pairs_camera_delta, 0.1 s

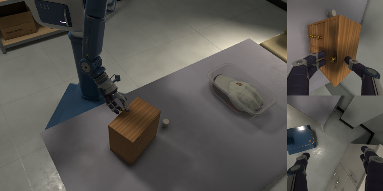R -707 -191 864, 7 83 55, -38 53 -76, 126, tips 0 -75 146, 12 74 147, -12 74 147. L -94 59 1053, 51 80 30, 62 -10 -78, 46, tips 0 32 146, 12 -31 147, -12 -31 147. Camera 1060, 7 -65 -76

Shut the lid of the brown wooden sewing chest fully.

R: position x=+0 y=-1 z=+0 rotation rx=-0.1 ry=+0.1 rz=+0.0 | L: position x=-17 y=-24 z=-7 rotation rx=+2.7 ry=-3.1 rz=+2.6 grip=+33 thumb thumb_x=+0 thumb_y=+16 thumb_z=+0 index index_x=+0 index_y=-17 index_z=+0 middle middle_x=+0 middle_y=-17 middle_z=+0
